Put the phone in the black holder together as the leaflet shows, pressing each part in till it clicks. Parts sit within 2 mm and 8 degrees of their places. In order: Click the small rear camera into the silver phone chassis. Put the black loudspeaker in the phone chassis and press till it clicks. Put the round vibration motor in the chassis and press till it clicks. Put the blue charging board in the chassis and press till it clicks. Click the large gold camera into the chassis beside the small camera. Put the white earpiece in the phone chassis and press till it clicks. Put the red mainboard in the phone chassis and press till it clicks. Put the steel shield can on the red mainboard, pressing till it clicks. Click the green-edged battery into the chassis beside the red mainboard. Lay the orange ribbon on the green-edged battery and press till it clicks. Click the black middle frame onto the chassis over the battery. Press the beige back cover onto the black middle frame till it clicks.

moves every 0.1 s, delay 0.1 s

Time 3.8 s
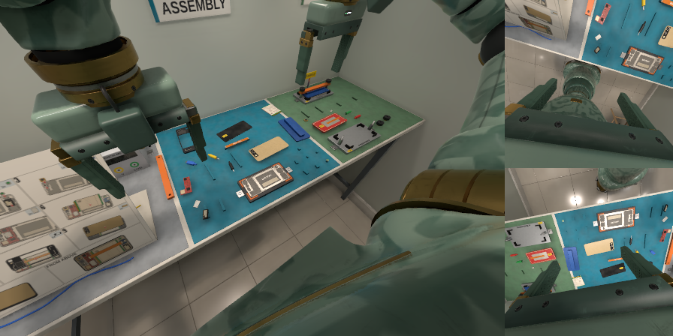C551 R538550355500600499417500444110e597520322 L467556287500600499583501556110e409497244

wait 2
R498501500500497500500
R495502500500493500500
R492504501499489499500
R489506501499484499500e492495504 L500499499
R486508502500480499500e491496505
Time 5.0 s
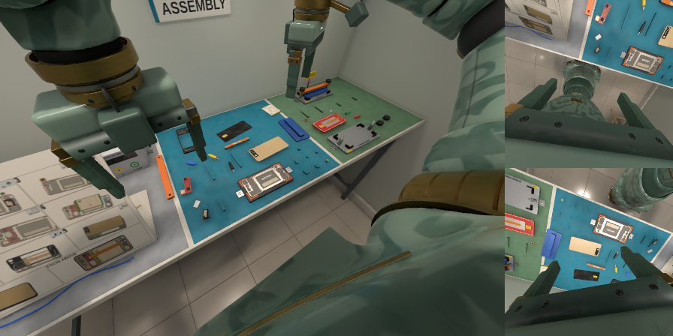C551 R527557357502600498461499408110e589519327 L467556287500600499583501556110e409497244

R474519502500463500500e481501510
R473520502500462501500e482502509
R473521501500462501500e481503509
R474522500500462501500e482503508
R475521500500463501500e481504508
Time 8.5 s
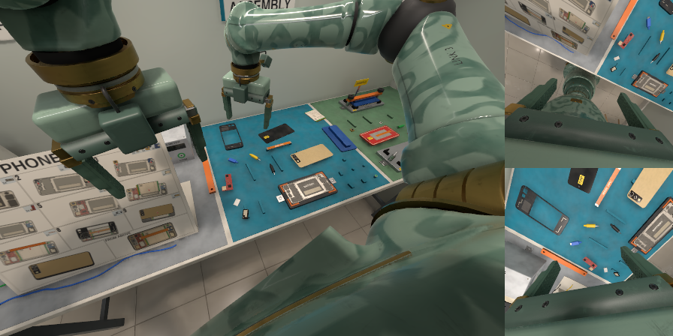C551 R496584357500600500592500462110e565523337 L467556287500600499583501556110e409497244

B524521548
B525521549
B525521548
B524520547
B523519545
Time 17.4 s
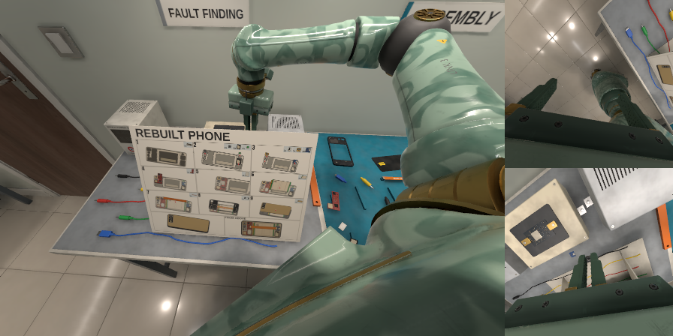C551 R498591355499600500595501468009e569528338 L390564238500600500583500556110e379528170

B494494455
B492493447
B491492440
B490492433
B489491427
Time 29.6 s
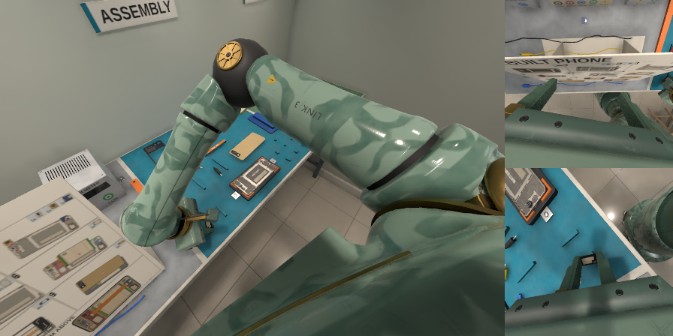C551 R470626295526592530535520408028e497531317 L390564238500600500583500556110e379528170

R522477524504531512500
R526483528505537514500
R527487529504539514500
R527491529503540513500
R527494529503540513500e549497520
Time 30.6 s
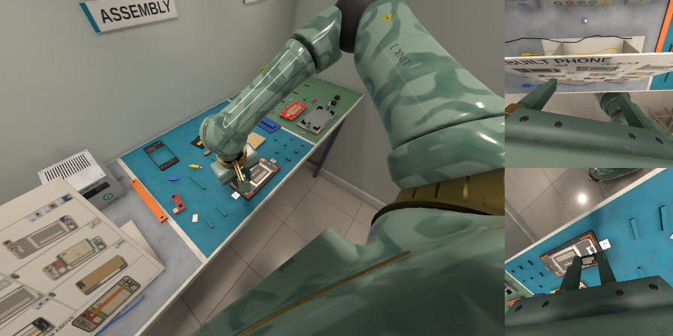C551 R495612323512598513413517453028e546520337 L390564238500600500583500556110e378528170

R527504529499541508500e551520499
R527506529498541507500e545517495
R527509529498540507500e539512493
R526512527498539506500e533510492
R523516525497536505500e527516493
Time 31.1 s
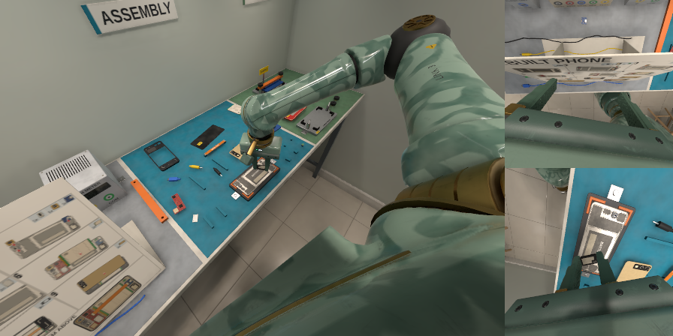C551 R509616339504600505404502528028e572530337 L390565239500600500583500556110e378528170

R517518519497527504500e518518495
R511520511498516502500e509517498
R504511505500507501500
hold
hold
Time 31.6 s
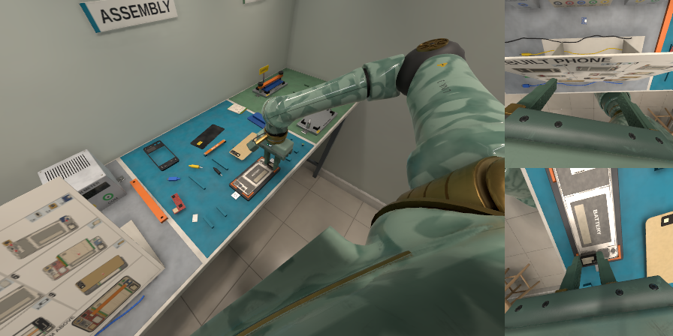C551 R517624348499600499424500565028e581537335 L390564238500600500583500556110e378528170

R500499499500500500500
R500500500
R501503500
R501505499500501500500
R501505499
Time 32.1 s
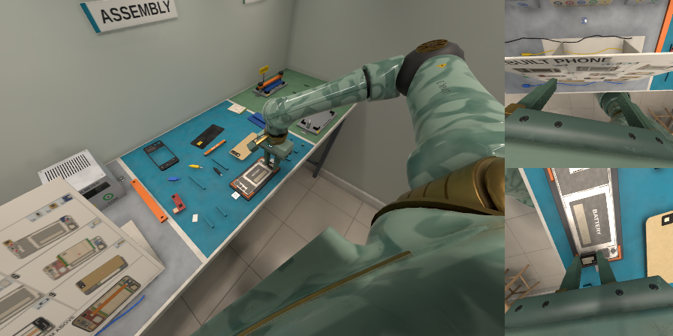C551 R517625348499600500424500566028e581538335 L390564238500600500583500556110e378528170

R500504500
R500502500
R500500500500500500510
R500500500500500500508
hold
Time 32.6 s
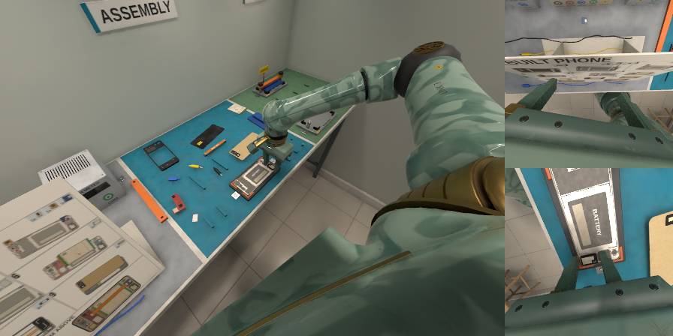C551 R517626348499600500425500566038e580538335 L390564238500600500583500556110e378528170

hold
R501499499
R501496499
R500494500
R500496500
hold
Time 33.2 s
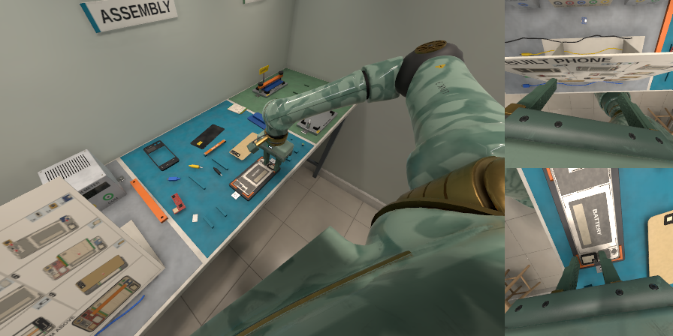C551 R517625348499600500425500566036e581538335 L390564238500600500583500556110e378528170

hold
R500499500500500500464
hold
hold
hold
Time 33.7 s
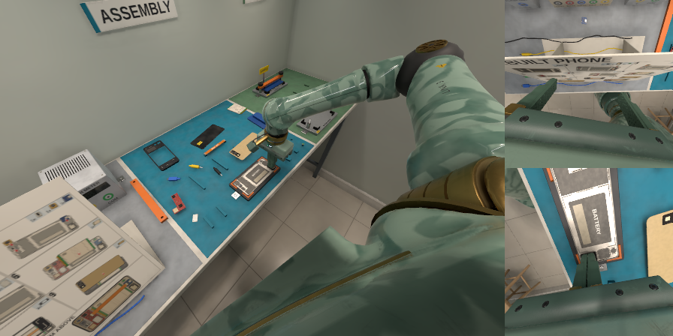C551 R517625348499600500425500566000e581538335 L390564238500600500583500556110e378528170

hold
R501501500
R502503501
R502505501
R501506500
R500507500
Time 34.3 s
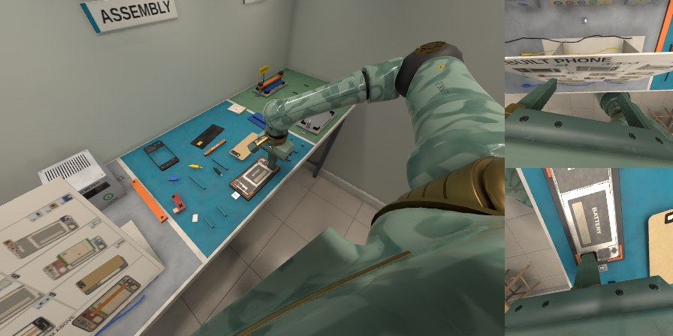C551 R517626348499600500425500566000e581538335 L390564238500600500583500556110e378528170

R500509500
hold
hold
R501512500
R501514500
hold
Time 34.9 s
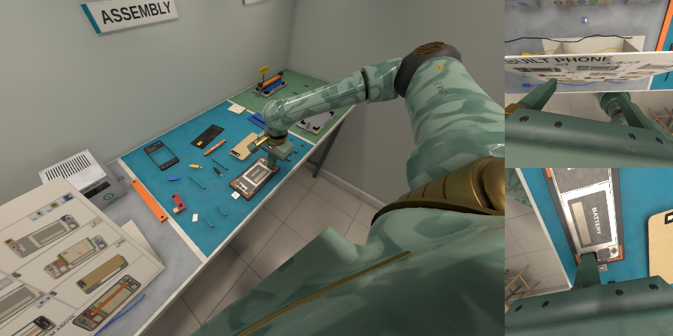C551 R517626349499600500425499566000e580539336 L390564239500600500583500556110e378528170

hold
hold
R502498501
R505484504500500500510
R516471515500502501509
R529469524500504500504
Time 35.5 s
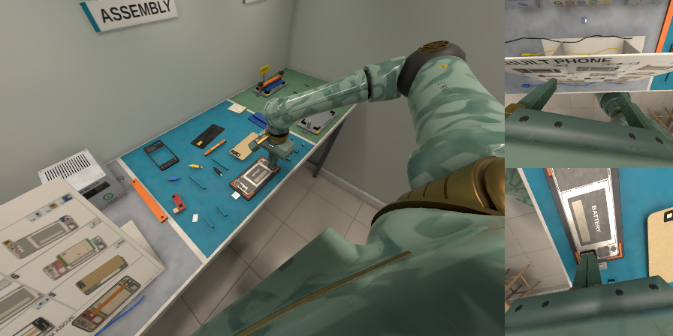C551 R518623348499600500425500566010e583537334 L390564238500600500583500556110e379528169

R538479532500505500500
R541490537500506500507
R542499538500506500500
R542505537500505499500
R540514535500505499500e502505499
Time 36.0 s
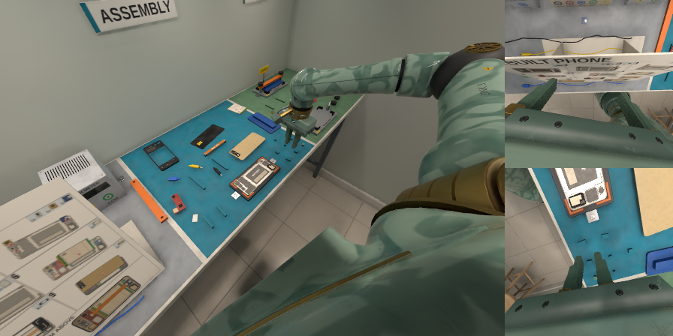C551 R537615366498600500432499573021e595537327 L390564238500600500583500556110e378528170

R535521532500505500500e497504502
R525525522501503500500
R513524512501502500500
R505515504
R501505501501500499500
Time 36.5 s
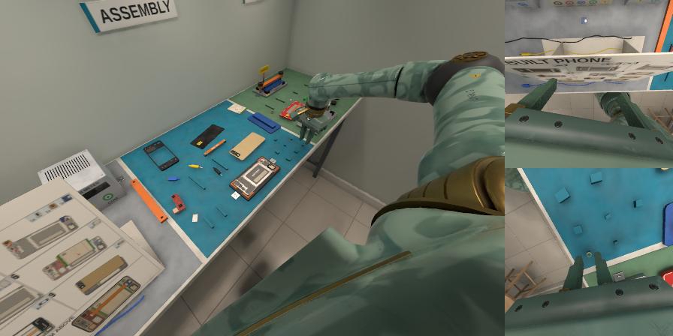C551 R552625381498600499437499578021e593540328 L390564238500600500583500556110e378528170

hold
hold
hold
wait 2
R499500499
hold
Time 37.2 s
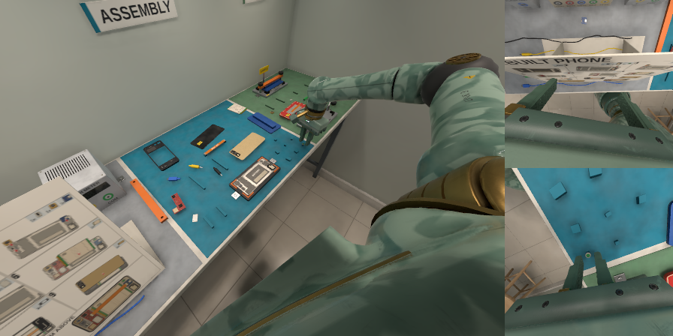C551 R553626381499600500437499578021e593541329 L390564238500600500583500556110e378528170

hold
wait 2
R499502499
R498504498
R499505498
R500505499
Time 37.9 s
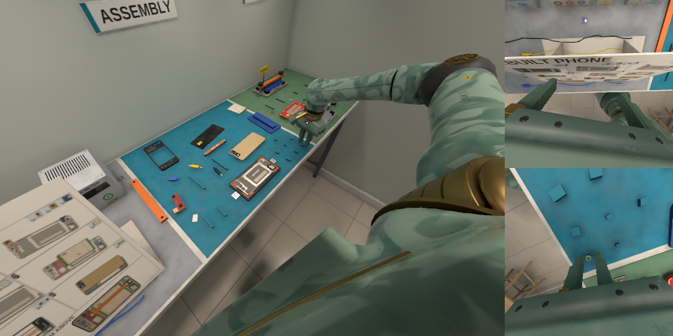C551 R552628380499600500437499578021e593541329 L390564238500600500583500556110e378528170

R500505500
R500505500
R500505500
R500505500
R500500500
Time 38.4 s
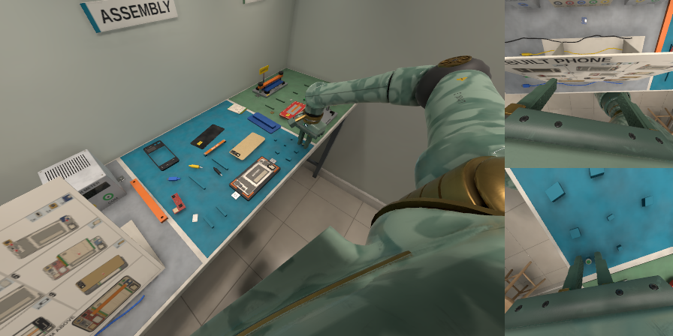C551 R552630381499600500437499578021e592542330 L390564238500600500583500556110e378528170

hold
hold
hold
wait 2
R501495500
R501491500
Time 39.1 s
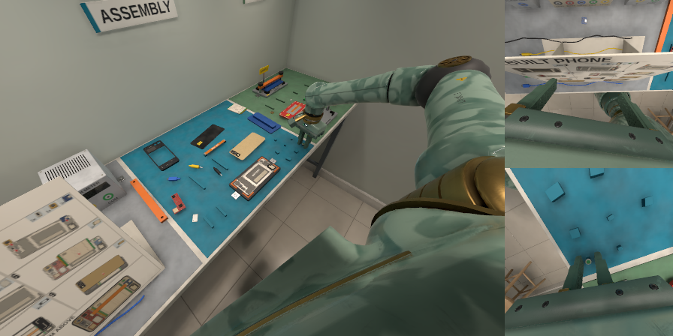C551 R552630380499600500437500578021e592542329 L390564238500600500583500556110e378528170

R500493499
R500498499500501500479
R500500500
hold
hold
hold
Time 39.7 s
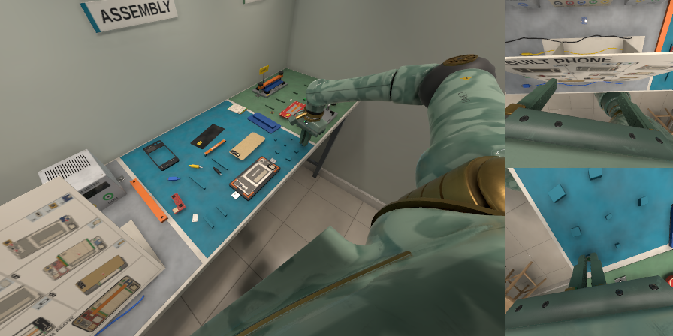C551 R552628380499600500438499578009e593541329 L390564238500600500583500556110e378528170

hold
R496486498500499500500
R490473494
R477469486500497501500
R464473479500496500500
R455482475499495500500
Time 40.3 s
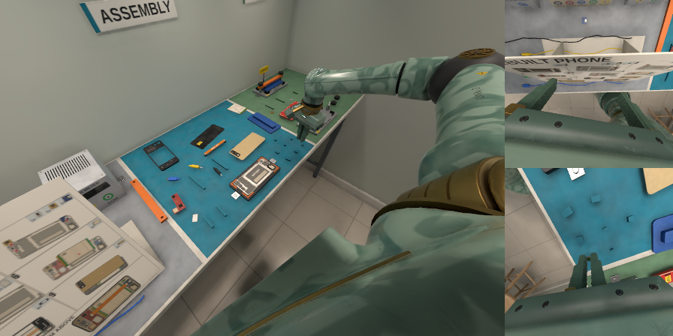C551 R545618376499600501435498576009e594539328 L390564238500600500583500556110e378528170

R452490474499494500500
R451497473499494500500e475490513
R452502472500495501500
R454510473500495501500
R458517476500495500500
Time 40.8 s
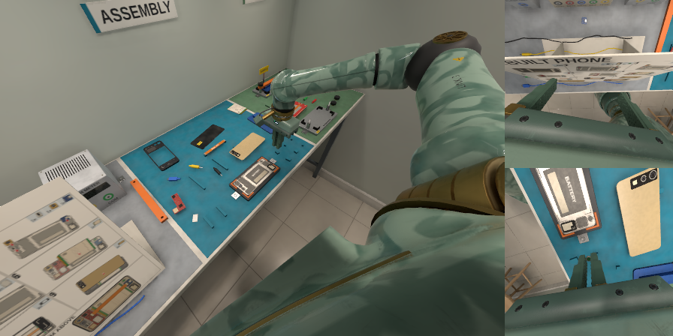C551 R519615362499600500428499569009e583534334 L390564239500600500583500556110e378528170

R470521483500496500500
R483521490500498501500
R494513496
R499504499
hold
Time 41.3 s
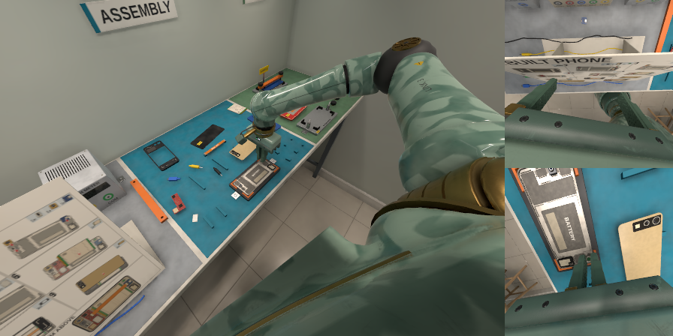C551 R508624355499600500425499566009e571538338 L390564238500600500583500556110e378528170

hold
hold
hold
R501499500
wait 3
R500503500
R500505500
R500505500
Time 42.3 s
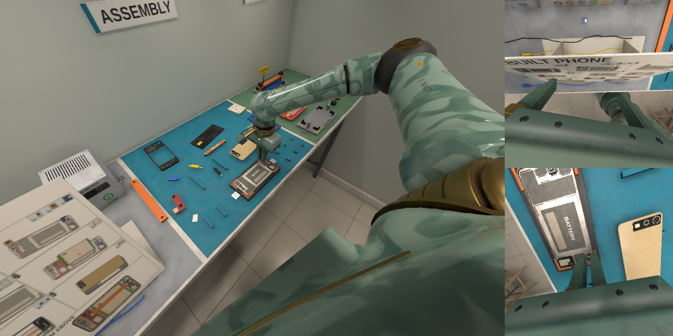C551 R508625355499600500425499566009e572538338 L390564238500600500583500556110e378528170

R500504500
hold
R500500500500500500510
R500500500500500500508
R500499500
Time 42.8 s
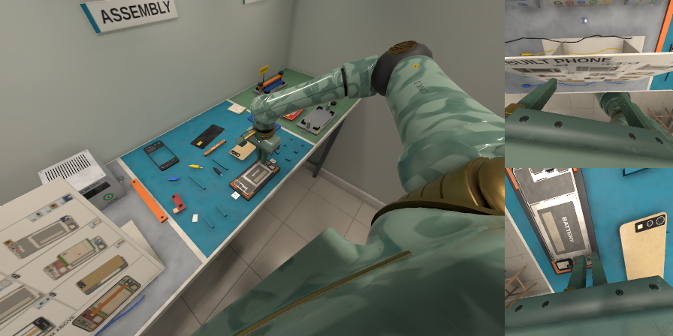C551 R508627355499600500425499566019e571539338 L390564238500600500583500556110e378528170

R501496500
R501494499
R500495499
R500498500
hold
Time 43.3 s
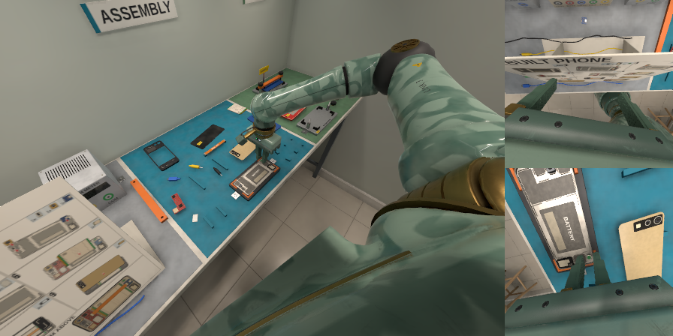C551 R508625355499600500425499566017e571538338 L390564238500600500583500556110e378528170

hold
R500499499500500500483
hold
hold
R501500500
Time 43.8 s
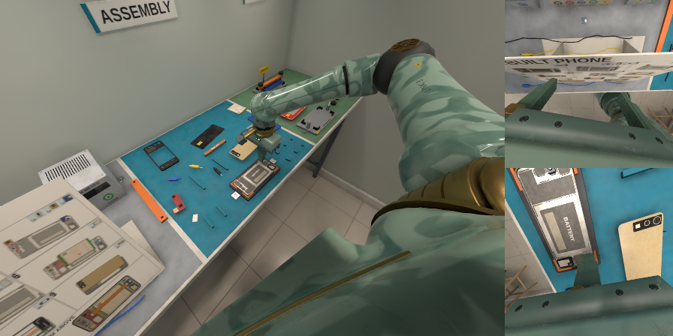C551 R508625355499600500425499566000e571538338 L390564238500600500583500556110e378528170

hold
R501502500
R500503500
R500504499
R500505499
R500506499
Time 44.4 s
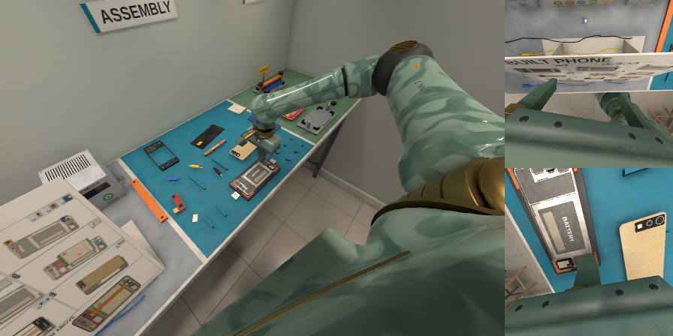C551 R508626355499600500425499566000e571539338 L390564238500600500583500556110e378528170

R500507500
hold
hold
R501494500500499500500
R502479500500497500511
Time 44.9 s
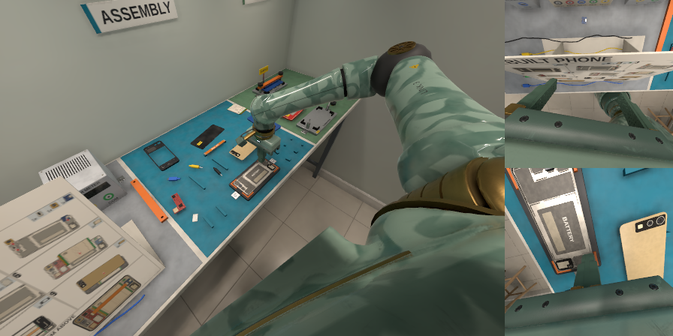C551 R508626355499600500425499566000e571539338 L390564239500600500583500556110e378528170

R504460502500487500500
R506452504500475500507
R509457506500467500500
R510467507500462499504
R511474508500460499500
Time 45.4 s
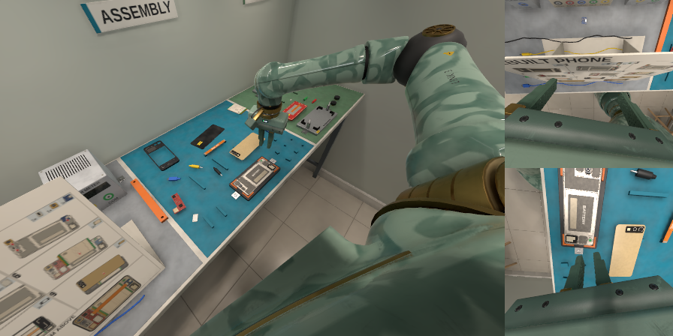C551 R511607357499600500405499531022e578533336 L390564239500600500583500556110e378528170

R511478508500459500504
R511482507500459500500e509497496
R511485507500459499503
R511486508500459499500
R511488508500459499503
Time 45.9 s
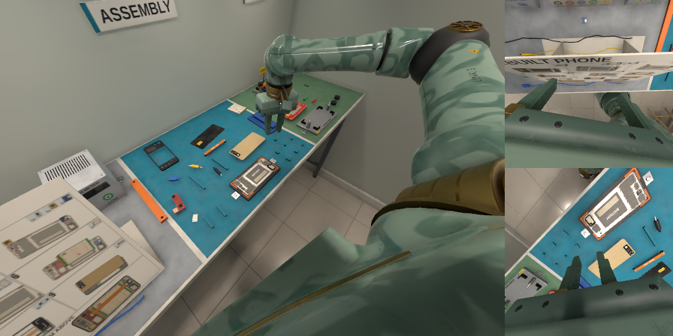C551 R517596362499600500410499456029e583531333 L390564238500600500583500556110e378528170

R511489507501459499500
R511490507501459500500
R511491508500459500500
R511492508500459499500
R511493508500459499500
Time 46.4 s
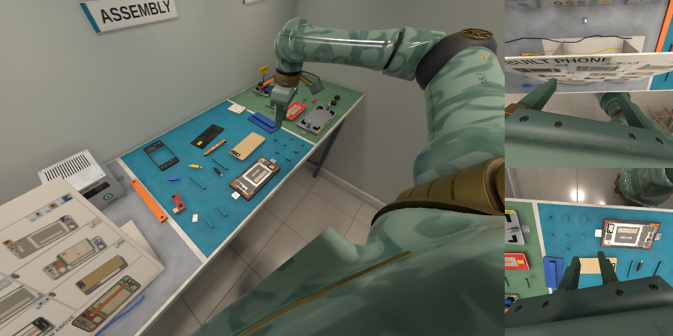C551 R523591366499600499466499406032e587533332 L390564238500600500583500556110e378528170

R511494507500459500500
R511494507501460500500
R510494507501460500500
R510495507500461499500e502501499
R510496507500464499500e502500499
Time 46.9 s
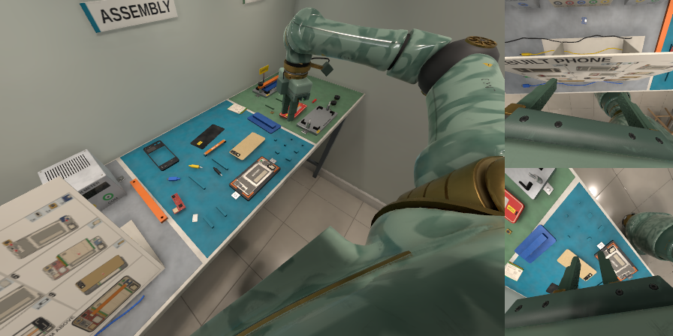C551 R528587370499600500540500408032e589535331 L390564238500600500583500556110e378528170

R508498505500471500500e502500499
R505498503500480500500
R502499502501490500500
hold
R500500499500500500500
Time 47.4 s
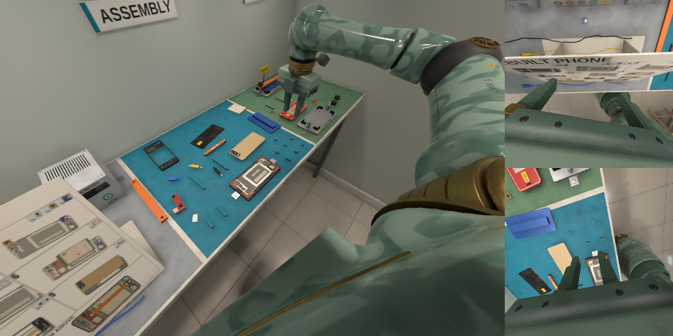C551 R531586373500600500572500431032e590536330 L390564238500600500583500556110e378528170

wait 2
B500500503
B500499510
R500499500 B501497517
B501496524
B501496531
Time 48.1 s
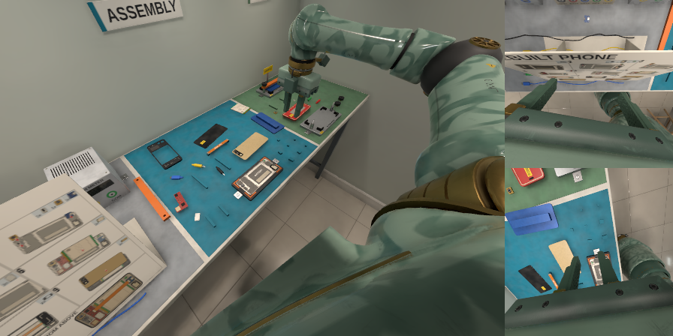C551 R531586373500600500572500430032e590536330 L390564238500600500583500556110e378528170

B501495537
B502494543
B502494549
B502493555
B502492560
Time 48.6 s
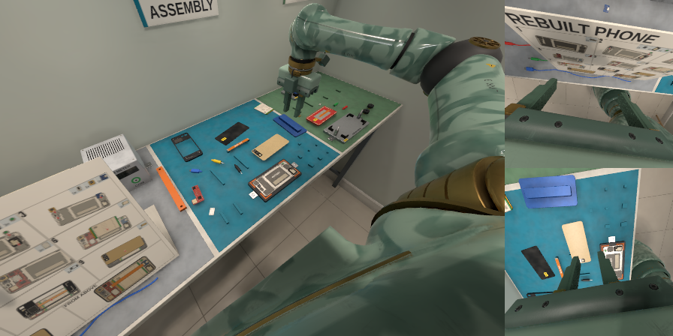C551 R531586373500600500572500430032e590536330 L390564238500600500583500556110e378528170

B502491565
B503491569
B503491573
B503490577
B503489579
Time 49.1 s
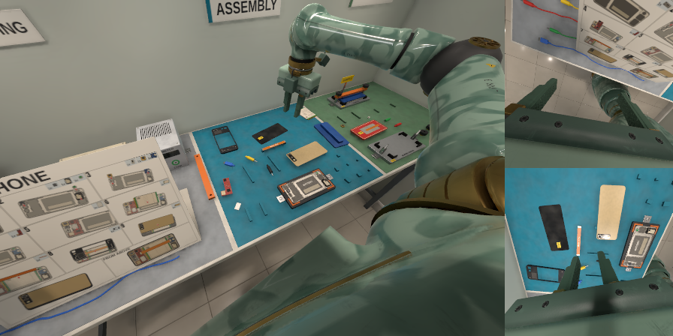C551 R531586373500600500572500430032e590536330 L390564238500600500583500556110e378528170

B503489581
B503489583
B504489585
B504489585
B503489584
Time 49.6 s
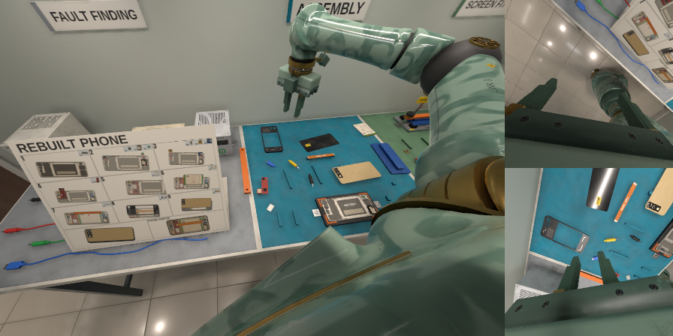C551 R531586373500600500572500430032e590536330 L390564238500600500583500556110e378528170

B503489583
B503489582
B504489581
B503490578
B503490575
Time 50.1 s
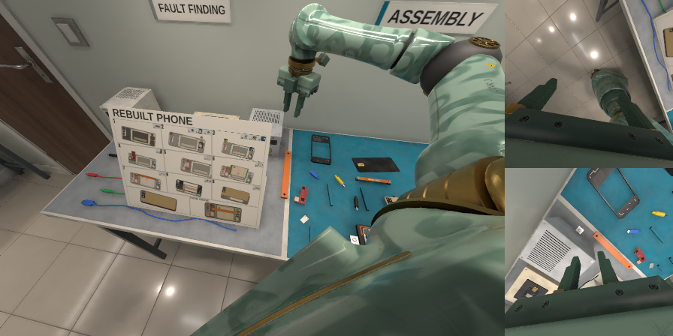C551 R531586373500600500572500430032e590536330 L390564238500600500583500556110e378528170

B503491571
B503491568
B502492563
B502492557
B502493552
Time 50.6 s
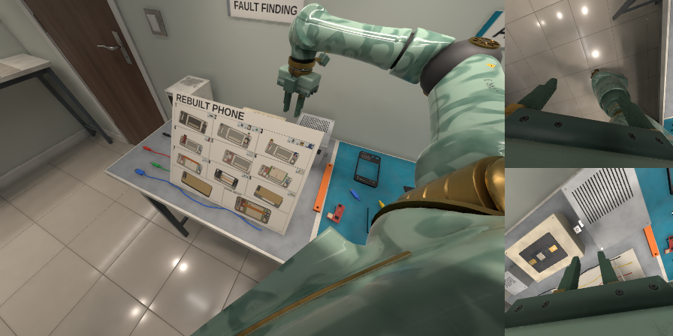C551 R531586373500600500572500430032e590536330 L390564238500600500583500556110e378528169

B502494546
B501495540
B501496534
B501496528
B501497520
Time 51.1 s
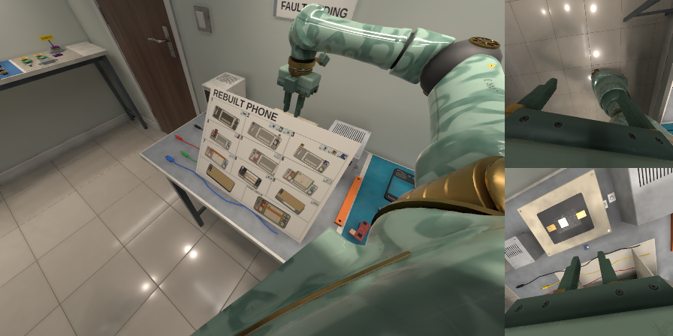C551 R531586373500600500572500430032e590536330 L390564238500600500583500556110e378528170

B501498513
B500499507
hold
hold
hold
